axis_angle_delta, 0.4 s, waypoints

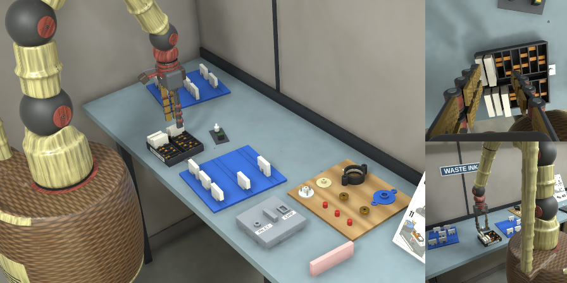R 468 44 89, 0 0 -100, -34 -94 0, 44. Base. Camera -620 -1279 1171, 56 60 -57, 68 -73 -9

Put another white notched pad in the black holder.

position: -3.9 -6.6 1.1; rotation: 0.00 0.00 -1.00 32.8
base: 0.0 0.0 0.0
